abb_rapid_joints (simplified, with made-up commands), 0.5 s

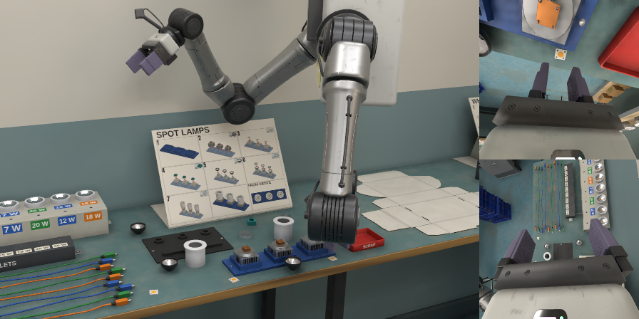R joints 45 4 -31 114 28 -94 19, 555 7 493, 63 50 -60, 56 -82 -10, 94. L joints 5 34 -100 123 0 -88 44, 21 99 51, 0 0 -100, -81 -59 0, 34. Torso joints 533. Base. Camera 168 1526 746, 8 -95 -31, -100 -8 1
T_ROB_R: MoveAbsJ [44.6,3.8,-30.7,114.1,27.7,-93.7,18.8], v10, fine, tool0;
T_ROB_R: g_MoveTo 94.0;
T_ROB_L: MoveAbsJ [5.4,34.5,-99.7,123.1,-0.3,-88.3,44.1], v10, fine, tool0;
T_ROB_L: g_MoveTo 34.4;
Set_torso [532.5];
Set_base [0.0,0.0,0.0];

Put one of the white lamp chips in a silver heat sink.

T_ROB_L: MoveAbsJ [5.4,34.4,-99.7,122.3,-0.3,-87.4,44.0], v10, fine, tool0;
